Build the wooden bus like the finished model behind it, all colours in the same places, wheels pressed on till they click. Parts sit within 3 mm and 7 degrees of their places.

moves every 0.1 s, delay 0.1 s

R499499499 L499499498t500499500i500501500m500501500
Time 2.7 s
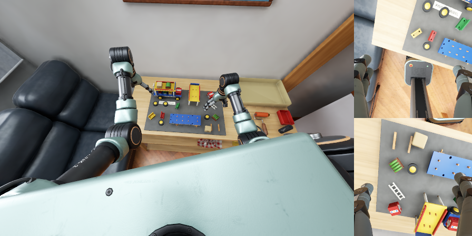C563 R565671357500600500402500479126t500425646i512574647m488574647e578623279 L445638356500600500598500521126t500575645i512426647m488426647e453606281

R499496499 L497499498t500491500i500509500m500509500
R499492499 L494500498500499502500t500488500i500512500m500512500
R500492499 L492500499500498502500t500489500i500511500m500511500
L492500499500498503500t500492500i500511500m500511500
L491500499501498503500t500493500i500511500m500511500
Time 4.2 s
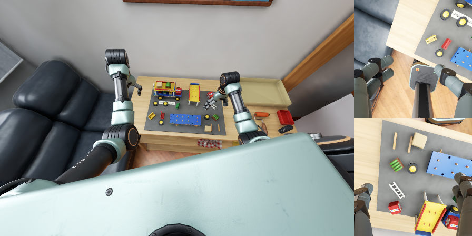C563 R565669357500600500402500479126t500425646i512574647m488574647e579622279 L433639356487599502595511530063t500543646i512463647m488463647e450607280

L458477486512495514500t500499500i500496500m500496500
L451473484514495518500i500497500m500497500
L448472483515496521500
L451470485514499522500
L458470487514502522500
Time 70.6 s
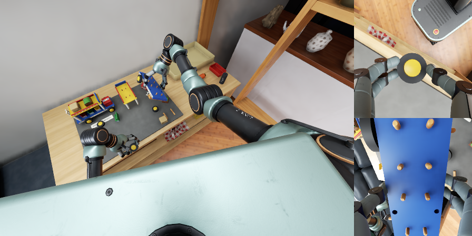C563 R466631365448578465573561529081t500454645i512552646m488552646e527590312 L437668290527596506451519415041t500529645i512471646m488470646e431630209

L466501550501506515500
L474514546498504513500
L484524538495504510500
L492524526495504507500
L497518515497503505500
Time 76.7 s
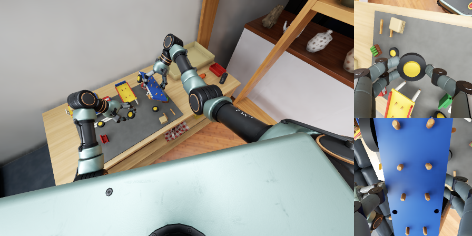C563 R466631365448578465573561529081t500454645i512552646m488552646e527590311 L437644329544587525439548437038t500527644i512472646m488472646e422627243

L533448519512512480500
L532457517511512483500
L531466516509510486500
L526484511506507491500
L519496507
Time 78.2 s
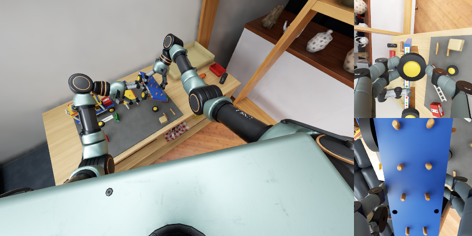C563 R466631365448578465573561529081t500454645i512552646m488552646e527590311 L458620340576558528452580465038t500527644i512472646m488472646e427624255

L507504501
L507504501
L506503501
L505502501
L504502500
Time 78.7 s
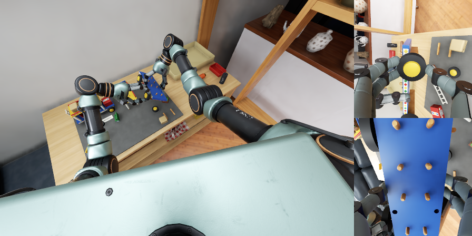C563 R466631365448578465573561529081t500454645i512552646m488552646e526590311 L461622341576558528452580465038t500527644i512472646m488472646e431624255

hold
L502500499
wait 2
Lt500471489i500525492m500525492
Lt500490497i500509498m500509498
Lt500501500i500499500m500499500
Lt500502500i500498500m500498500
Lt500502500i500497500m500497500
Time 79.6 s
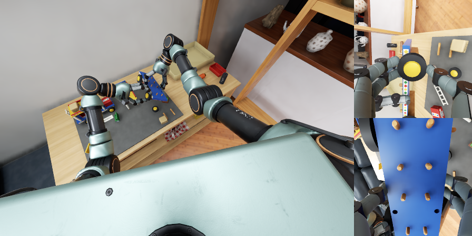C563 R466631365448578465573561530081t500454645i512552646m488552646e527590311 L462623342576558529452580465042t500530645i512471647m488471647e432625255

Lt500503500i500496500m500496500
Lt500506500i500495500m500494500
Lm500496500
Lt500503501
hold
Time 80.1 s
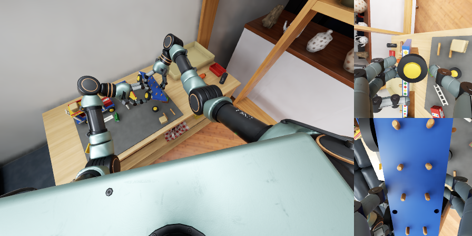C563 R466631365448578465573561529081t500454645i512552646m488552646e526590311 L462623342576558528452580465054t500536645i512465647m488465647e432625255

L500498499
L498497498
L495495497
L494494496
L493493496t500496500i500504500m500504500
L494493496t500488500i500512500m500512500
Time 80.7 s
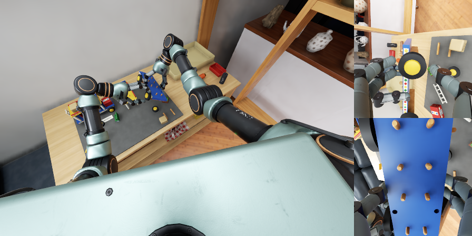C563 R466631365448578465573561529081t500454645i512552646m488552646e527590311 L460622341576558528452580464054t500536646i512465647m488465647e430624255

L495494497t500488500i500512500m500512500
L498496498500500501500t500487500i500512500m500512500
Lt500495499i500503499m500503499
L501499499500500502500t500483494i500513496m500513496
L501500499t500497499i500502499m500502499
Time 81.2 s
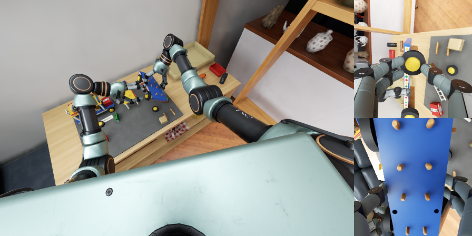C563 R466631365448578465573561529081t500454645i512552646m488552646e527590311 L458620340576559528451580464025t500521645i512478646m488478646e427624255

L502500499t500487495i500511497m500510497
L503501499t500505503i500499502m500498502
L504501500t500496499i500503500m500503500
L504502501t500508503i500496502m500497502
R500497498500501500500 L503502501
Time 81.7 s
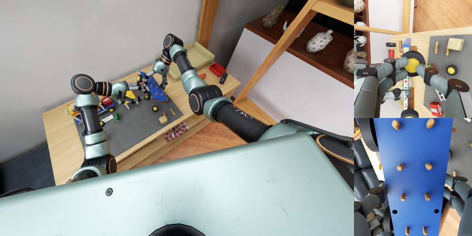C563 R466631365448578465573561529081t500454645i512552646m488552646e527590311 L459621341575560528450579464011t500513643i512485645m488485645e429624255

R499496498 L502501501
R497495497499502500500 L503501502t500504502i500498501m500498501
R494493496498502499500 L503503504
R493492495497503499500 L504504505t500504502i500497502m500497502
R491491494497503500500t500539490i500461495m500460494 L505505505500499500500
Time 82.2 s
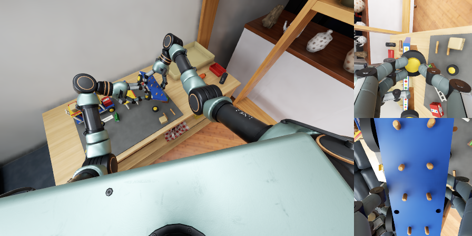C563 R466630365449579466575560528081t500457645i512556645m488556646e526590311 L459622342575560528450579465016t500518645i512484645m488484646e429624256

R491491494497504500500t500537489i500457495m500457494 L506505505i500496502m500496502
R491490493 L506505504t500503501i500495502
L506505503m500494502
Li500494502
Li500494503m500493503
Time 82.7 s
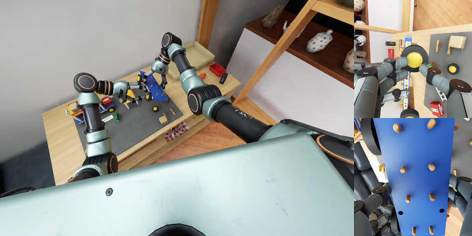C563 R465630365450580466576559527081t500460645i512558645m488559645e525590311 L459622343575560529450579464017t500519645i512485645m488484646e430623257

Li500493503m500499500
R494493495 L505504502t500508501i500487503m500497499
R497495496498502501500 L502501499t500510502i500484503m500497499
R500497498500501500500 L498497496500500500500t500511502i500483504
R501498498501499501500 L496495494i500483504
R500498499503495502500t500537489i500458495m500457496 L496493493t500499500
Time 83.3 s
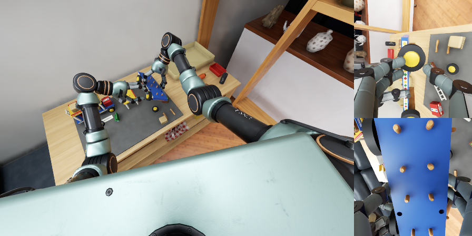C563 R465630365450580466575559528081t500458645i512556646m488557645e525590310 L459622343575560528450579464032t500527646i512478646m488477647e429623257

R501498499507489505500i500461495m500460496 L495492492t500496499
R502498499511483508500 L493492491t500501499i500499499m500495500
R502499498514478510500 L490496492499499501500t500511499i500495498m500486500
R502499498517473512500 L486501494498498502500t500513500i500495498m500486500
R501498499519471513500 L477509495497496505500
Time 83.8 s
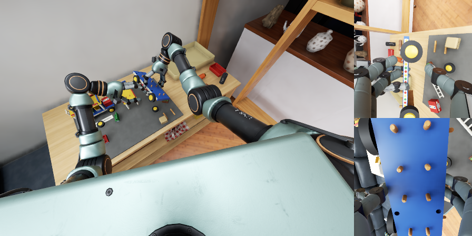C563 R465630365449579466560561553081t500455645i512553646m488553646e525590311 L455619339574561528450578464044t500530646i512466648m488472647e424623255

R502499499519471513500 L467516495495493508500
R502499499519471513500 L457524494493491510500
R502499498518471512500i500463495m500463496 L450528493492490512500
R501498498518471512500 L448530493491491514500
R501498499519470513500 L447531493491491515500
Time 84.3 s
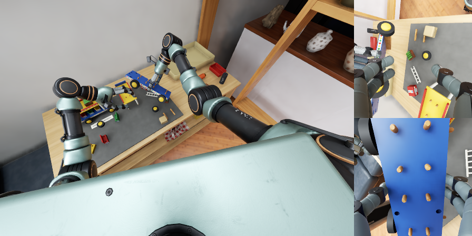C563 R466630365449579466504542591081t500455645i512553646m488553646e526590311 L433631337559575530444564448060t500539646i512462647m488462647e409621248

R502499499519470513500 L448531494491491514500
R503499499519470514500 L447533494490491515500
R503498498519470514500 L448532495490492515500
R502499499519471513500 L448533495490493515500
R502499499519471513500 L449533495490493515500
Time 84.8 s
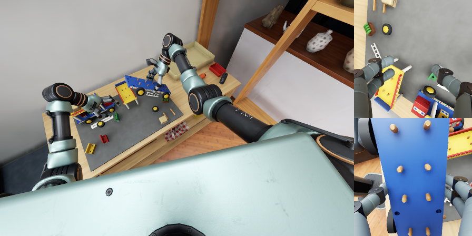C563 R466630365449579465454509588081t500455645i512553646m488553646e526590311 L408646334536590523440542432060t500539646i512462647m488462647e403618246

R502499498519471513500 L450534495490494515500
R503498498519470513500 L450535495489494515500
R502499499519471513500 L453535495489495515500
R502498499519471513500 L459533496491496513500
R502499499519470514500 L466531497492497511500
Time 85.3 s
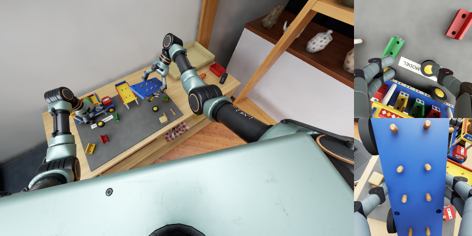C563 R466631365449579465419470551081t500455645i512553646m488553646e526590311 L381665332511599508441513420060t500539646i512462647m488462647e402615252

R503499498519470513500 L479524498495498507500
R503499498519471513500 L491517499
R502498498517474512500 L498508499
R502498498514479510500 L500501499500500501500
R502498499510485507500
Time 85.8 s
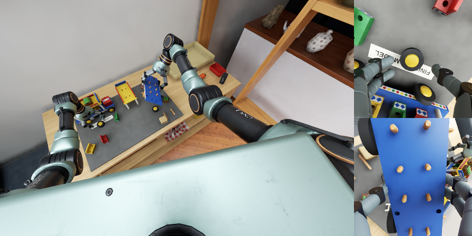C563 R466631365449578465418443494081t500455645i512553646m488553646e527590311 L371676331501600500443500418060t500539646i512462647m488462647e403613258

R502499499506490504500 L502498500
R501498499503495502500
hold
hold
R502498498
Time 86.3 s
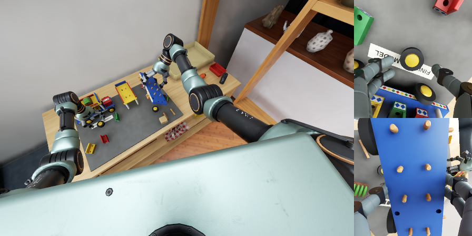C563 R466631365449578465425439474081t500455645i512553646m488553646e527590311 L371676331500600500443500418060t500539646i512462647m488462647e403613258

hold
hold
R502498498
hold
R502498498
R502498498
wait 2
L501502499
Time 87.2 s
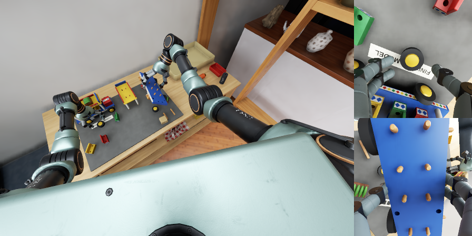C563 R467631365449578465425439475081t500455645i512553646m488553646e527591311 L371676331501600500443500418060t500539646i512462647m488462647e403613258

L502506498
L502511498
L502513498
L502512499
L502508499501500501500t500495500i500504500m500504500
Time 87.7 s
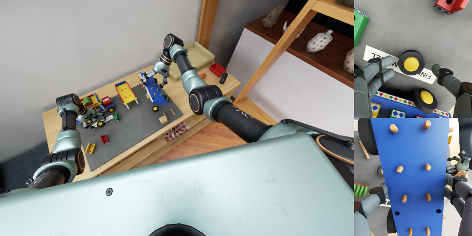C563 R467631365449578465425439475081t500455645i512553646m488553646e527591311 L371681331501600500443500418060t500539646i512462647m488462647e404613259

L501505499i500505500m500505500
L501503498t500495500i500505500m500505500
Lt500494500i500505500m500505500
Lt500494500i500505500m500505500
Lt500494500i500505500m500505500
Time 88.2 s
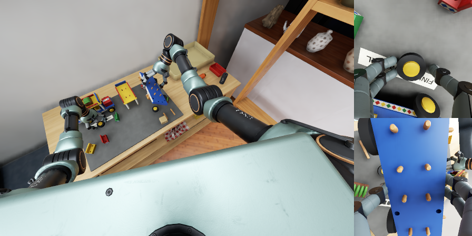C563 R467631365449578465425439475081t500455645i512553646m488553646e527591311 L371684331500600500443500418048t500532646i512467647m488468647e405613259

Lt500494500i500506500m500505500
Lt500499500i500506500m500501500
Lt500491497i500506498m500506498
Lt500475491i500517495m500518495
Lt500462482i500527490m500528490
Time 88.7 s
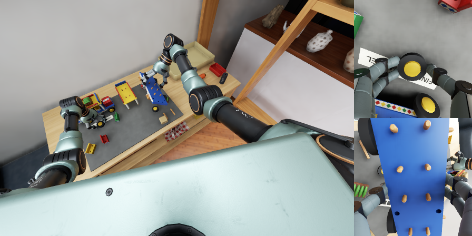C563 R467631365449578465425439475081t500455645i512553646m488553646e527590311 L371684331500600500443500418040t500529646i512471647m488471647e405613259

L501497500t500460479i500531488m500531488
L503492500500500499500t500461480i500532488m500532488
L506485502501501498500t500462481
L513475507503502496500
L521467513505502492500
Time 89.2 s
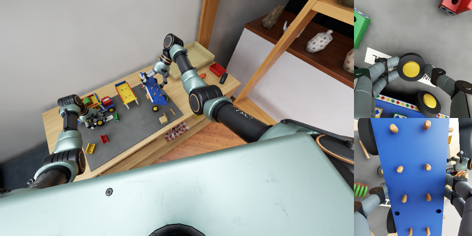C563 R467631365449578465425439475081t500455645i512553646m488553646e527590311 L372681331502600501442502418038t500526645i512471647m488471646e405613258

L530459519507503489500
L536456523508505486500
L540455526509506485500
L541455527509507485500
L542456527509507485500
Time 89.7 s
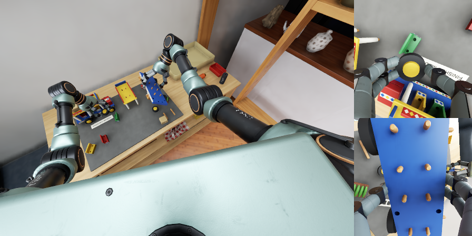C563 R467631365449578465425439475081t500455645i512553646m488553646e527590311 L391658345526596514439528426038t500526645i512471647m488471646e404611262

L542457527509508485500
L541458526510508485500
L543459527510508485500
L543461527510509486500
L543462527510509487500
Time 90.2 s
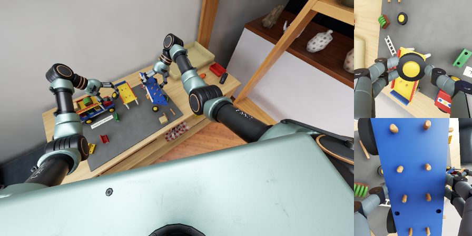C563 R467631365449578465425439475081t500455645i512553646m488553646e527590311 L411639358549584523440552440038t500526645i512471647m488471646e407608269

L545462528510510487500
L545465528510510487500
Rt500540490i500464495 L543471526509509488500
L538480521507507491500
L529492513504504495500
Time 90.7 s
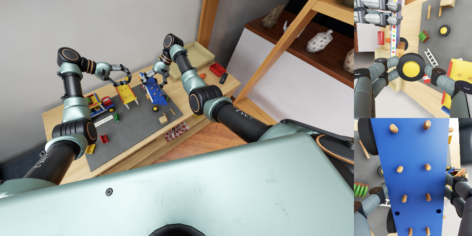C563 R467631365449578465425439475081t500454645i512552646m488553646e527591311 L433622372570567525445573460038t500526645i512471647m488471646e415600281

L519500507502502498500
L509502502501501499500
hold
hold
hold
